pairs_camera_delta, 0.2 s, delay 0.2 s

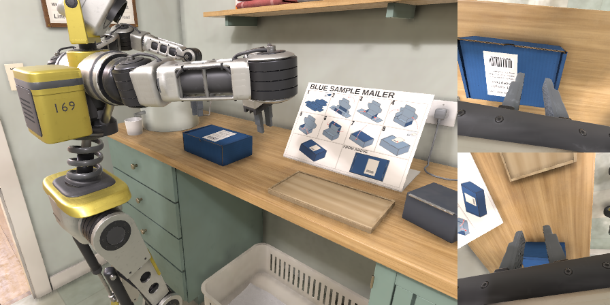R 111 -83 933, 17 78 60, -68 54 -50, 30. L -122 -155 1183, 7 95 31, -59 -21 78, 30. Base. Camera 1304, -2 -93 -36

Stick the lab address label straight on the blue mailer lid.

R: position x=+0 y=-1 z=+0 rotation rx=+0.0 ry=+0.0 rz=-0.1 | L: position x=-70 y=-41 z=+58 rotation rx=+2.6 ry=+7.1 rz=+4.8 | base forward=+0 left=+0 turn_left=+0.0
